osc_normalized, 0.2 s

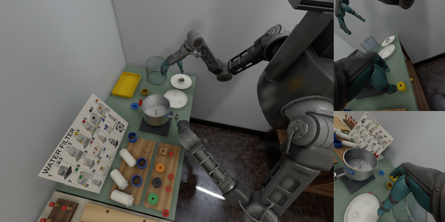R 508 -172 1033, -1 0 -100, 94 35 0, 96, tips 15 -12 123, 21 106 124, 4 106 125, -13 107 122. L 387 105 854, 3 -12 -99, -24 96 -13, 31, tips 15 -15 125, 15 -78 126, 7 -43 74, -10 -40 66. Base. Camera 434 517 1638, 8 -56 -82, -98 -19 3

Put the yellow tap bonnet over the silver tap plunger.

[-0.002, 0.002, -0.002, 0.000, 0.000, 0.000, -1.00, 0.000, 0.000, 0.000, 0.000, 0.000, 0.000, 0.000, 0.000, 0.000, 0.000, 0.000, 0.000, -0.011, 0.014, -0.158, -0.022, 0.005, 0.000, 0.38, -0.001, -0.001, 0.000, 0.000, 0.007, 0.000, 0.000, 0.000, 0.000, 0.000, 0.000, 0.000, 0.000, 0.000, 0.000]
